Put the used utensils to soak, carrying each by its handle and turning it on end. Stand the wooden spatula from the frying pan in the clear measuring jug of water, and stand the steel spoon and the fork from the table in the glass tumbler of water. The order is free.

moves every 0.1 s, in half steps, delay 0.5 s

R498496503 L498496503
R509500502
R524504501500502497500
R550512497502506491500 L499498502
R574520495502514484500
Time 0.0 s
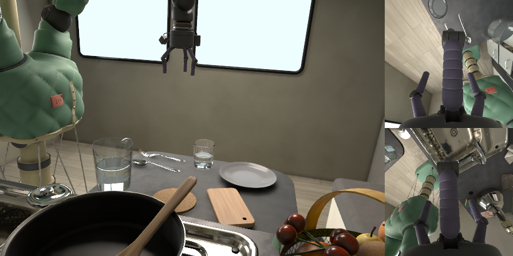C517 R375514387500600500477500403102e336406450 L496532510500600500477500403102e433433559

R592528493502520474500
R602532493503524470500
R604532494503526465500
R605532496503528465460
R605534496502528464460
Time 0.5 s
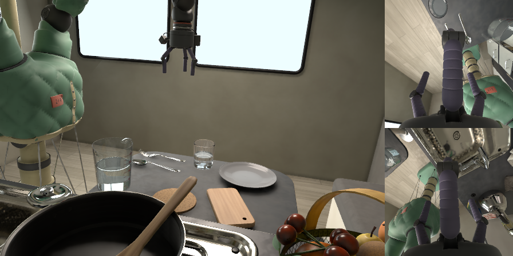C517 R383517386504600501473502404102e338408447 L496533510500600500477500403102e433434559

R606536494502528464460
R606536494503526462468
R606538494503528462500
R605538493502528464500
R605538493503528465500
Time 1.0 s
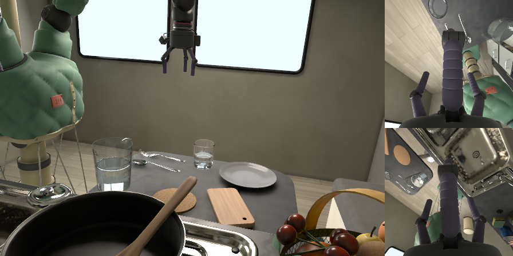C517 R405524385526597501457512410089e344412440 L496533510500600500477500403102e433433559

R602538493503528465500
R600536492502528464500
R599536491502528464500
R597536490502528464500
R596534488502528464500
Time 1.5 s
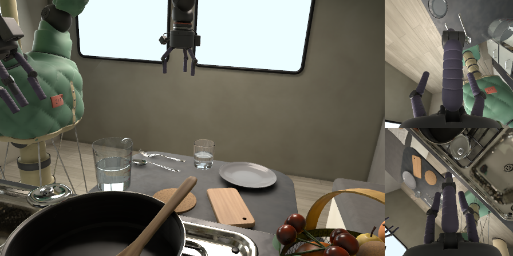C517 R430534383551586495445528422048e352420433 L496533510500600500477500403102e433433559

R591534488502528464500
R589532486502528464500
R585532486502528464500
R582530486502528464500
R577526483502528464500e543618526
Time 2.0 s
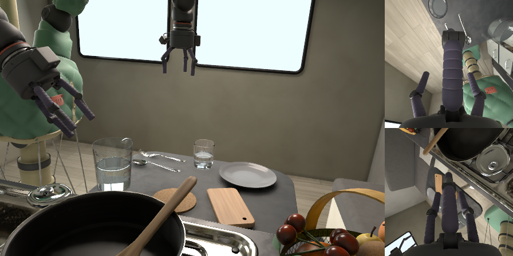C517 R453543380570570484439546436048e361437430 L496533510500600500477500403102e433433559

R574526480501526466500e547610517
R572524476501526468500e552602511
R561522478501520476500e549582501
R547514483501512486500e542554494
R529506487
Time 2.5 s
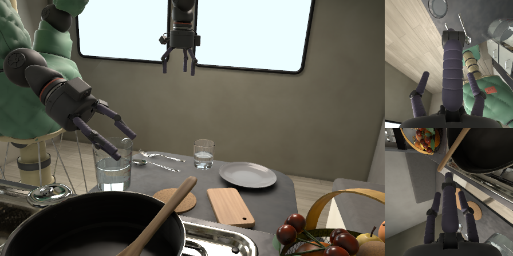C517 R474552377581550470442564450048e370463437 L496533510500600500477500403102e433433559

R516500492
R507500498
hold
R499496502
hold
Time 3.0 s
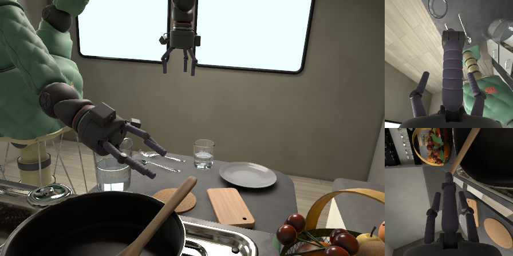C517 R489558372584536458448575460048e380482439 L496533510500600500477500403102e433433559

hold
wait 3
R496492505
hold
hold
R498494503
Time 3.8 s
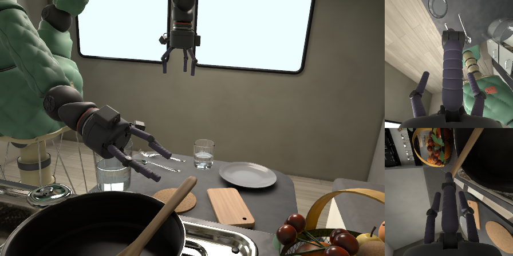C517 R490558371583535458448575460048e382484438 L496533510500600500477500403102e433433559

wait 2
R507500498
R519504491
R537512483
R551518475
R552518474e551546475
R547516477e545534476
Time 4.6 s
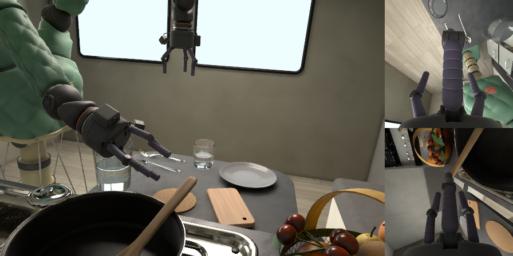C517 R490558371583535458448575460048e381484438 L496533510500600500477500403102e433433559

R536510482e537528480
R526506489e528528489
R514502495e519524494
Re512516497
hold
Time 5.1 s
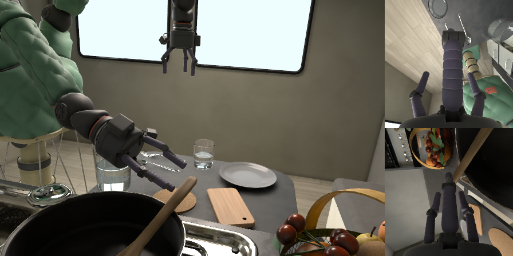C517 R499562367584535458448575460048e388490435 L496533510500600500477500403102e433433559

R498494503498500499460
R498494503498500499460
R498496503500500500460
hold
hold
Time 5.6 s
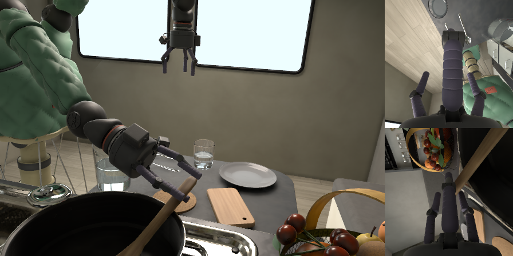C517 R505564364584535458448575460048e393494432 L496533510500600500477500403102e433433559

R498494503500500500460
R499494502500500500472
hold
R498496503
hold
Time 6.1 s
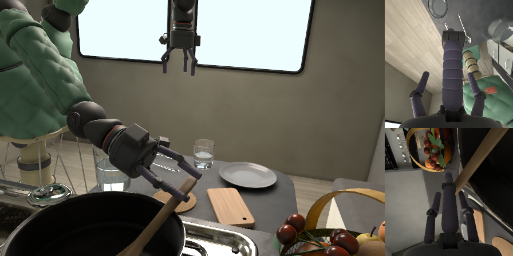C517 R505564364584535458448575460036e393495432 L496533510500600500477500403102e433433559

R498494503
R495480504
R494462505
R491432506
R488410509
R486396509
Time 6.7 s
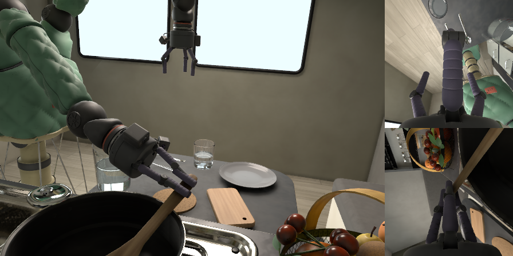C517 R505564363584535458448575459014e393494432 L496533510500600500477500403102e433433559

R487396511
R490414507e485440504
R492438507e492458501
R494466505e500480497
Re501494498
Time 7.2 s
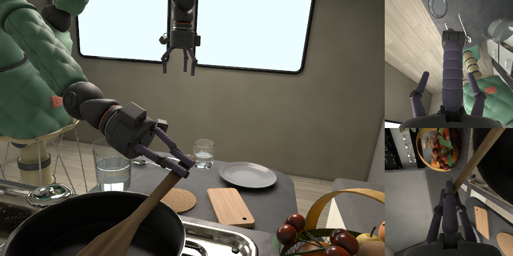C517 R503550364583535458448575460014e390483434 L496533510500600500477500403102e433433559

R498492503
hold
hold
hold
hold
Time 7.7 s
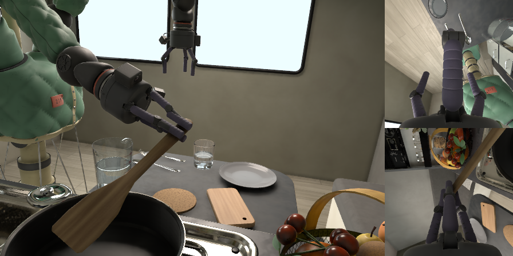C517 R501538365584535458448575460014e387473434 L496533510500600500477500403102e433433559

R493492520
R486488539502498497500
R473478567508492493500
R462468589514488491500
R452462606517484490500
R446460614518482489500e449422519
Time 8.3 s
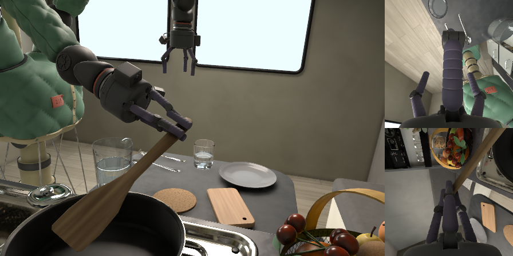C517 R501538365584535458448575460014e387473434 L496533510500600500477500403102e433433559

R445464618518482489500
R444464620521482488500
R443468622520482490500
R443468622518482489500
R443472622518482489500
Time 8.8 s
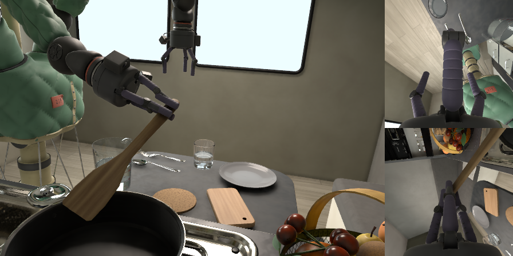C517 R494532382588533467455581463014e379464439 L496533510500600500477500403102e433433559

R443474622519482487500
R441476621521482488500e463462520
R440478622521482488500e469462515
R438480621519482487500
R437480620519480487500
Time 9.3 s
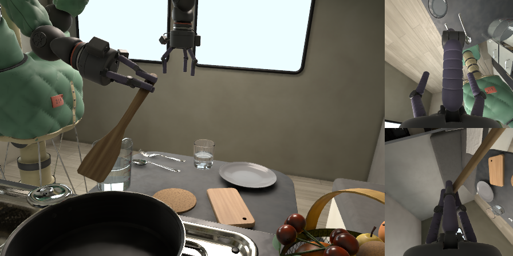C517 R481526409594529483467590471014e366449446 L496533510500600500477500403102e433433559

R434482620521480485500
R434486620522480487500e479482512
R432490619523478485500e493488500
R432494616523478485500e501496496
R429498609525476483500e503504492
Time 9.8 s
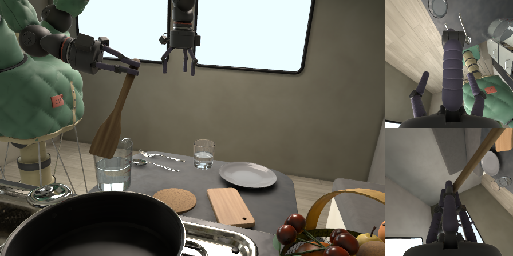C517 R466521438598521501480597483014e354439453 L496533510500600500477500403102e433434559

R431500601526478485500e516510482
R446502580518482489500e521514481
R467504555510490493500
R483502533505494496500
R490502520
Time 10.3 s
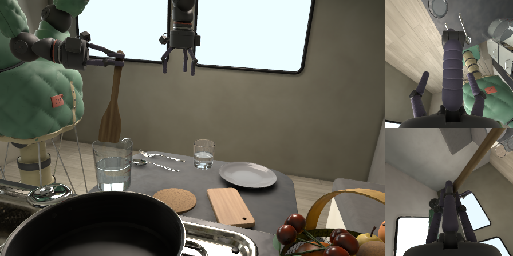C517 R453519462598510518491600497014e351437455 L496533510500600500477500403102e433434559

R494498511501498498500
hold
hold
hold
hold
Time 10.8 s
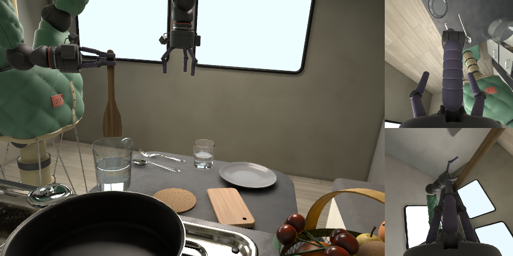C517 R444521476596501528497600508014e353439453 L496533510500600500477500403102e433433559

R494510498
R491526498e525524476
R492552497e543548462
R495572496e553564452
R498584496e558580448
R498588496e553588452
R497590498e548594456
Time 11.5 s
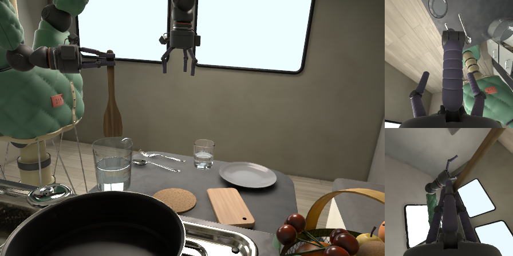C517 R443521476596500528497600508014e354439453 L496533510500600500477500403102e433433559

R497590498e542596459
R498582499e531586471
R500568497500500500500
R498554499
R499538502
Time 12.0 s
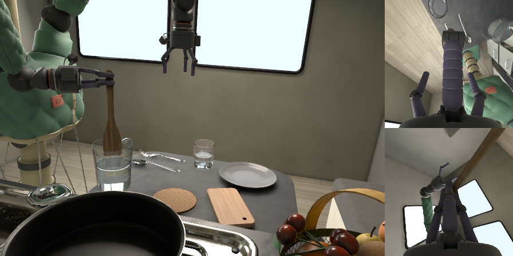C517 R443538475596500528498600508014e365454442 L496533510500600500477500403102e433433559

R499528502
R499522502
hold
R499504502
hold
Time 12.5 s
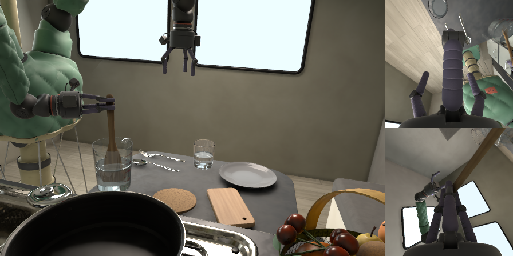C517 R443556474596499529498600509014e371473436 L496533510500600500477500403102e433433559

hold
hold
hold
hold
R499496502500500500540 L496512505500504500500
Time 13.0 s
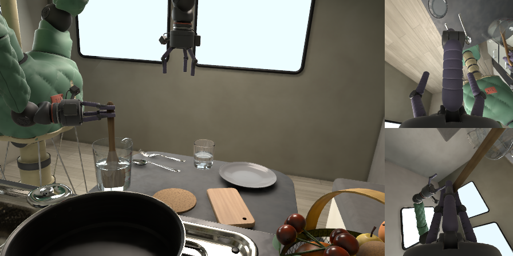C517 R443561474596499528498600509014e371477435 L496533510500600500477500403102e433433559

R499496502500500500540 L494528505500508500500
R499496502500500500540 L492548507500518500500
R498496503500500500540 L492558507500528500500
R498496503500500500540 L491572508498536499500
R494496501500500500540 L490580510498540499460
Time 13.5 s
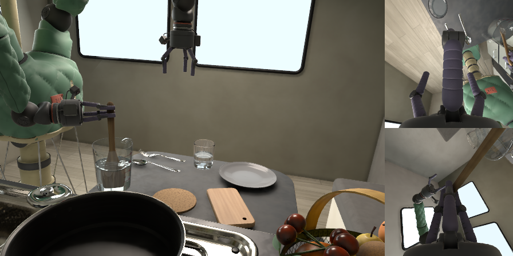C517 R443561474596500528498600509014e371477435 L496533510500600500477500403102e433433559

R482496497500500500538 L487586511500542500460
R463496490 L487588511500542500460
R433492483 L488590509500542500500
R409486475 L488594509498542499460
R400468474 L488596509498542499470
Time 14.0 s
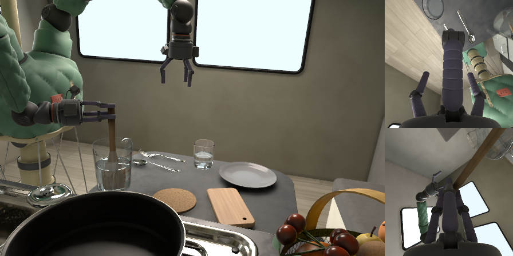C517 R443561474596500528498600509034e371477435 L495544511500600500461500408102e436437558

R409450475 L490596510498542499500
R435444484498500499500 L490596510500542497500
R463448493 L491596508500542497500
R484466498 L494594508498542499500
L494592505500540500500
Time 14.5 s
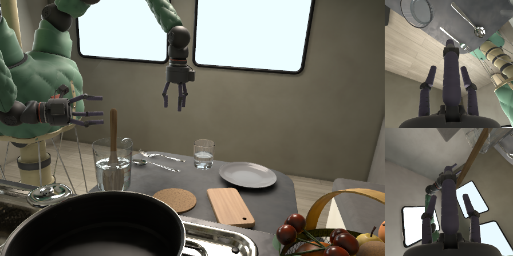C517 R432560471596500528497600509072e363476432 L492565513499600500433500426056e441448557

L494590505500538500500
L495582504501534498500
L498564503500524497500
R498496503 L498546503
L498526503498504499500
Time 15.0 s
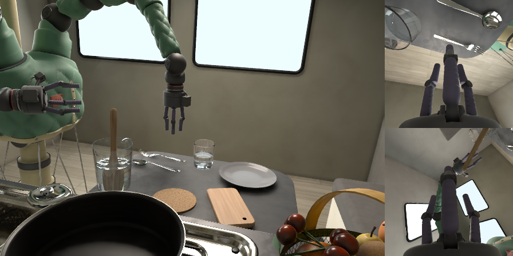C517 R419550467596500528498600508072e350466430 L491588514500600500412500452046e447463555

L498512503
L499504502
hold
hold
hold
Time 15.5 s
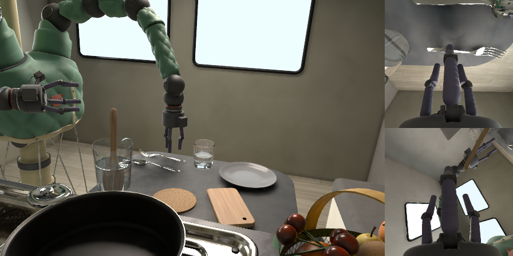C517 R419550467596500528498600508072e350465430 L490606515500600500404500474046e449477553

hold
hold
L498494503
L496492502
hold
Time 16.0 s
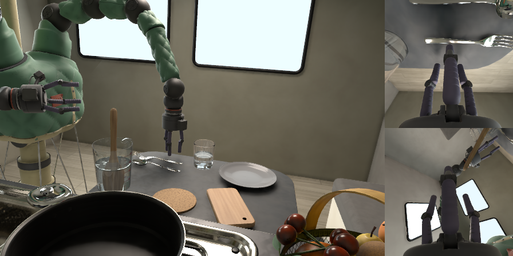C517 R419550467596500528498600508072e350465430 L490608515500600500403500474046e450479553

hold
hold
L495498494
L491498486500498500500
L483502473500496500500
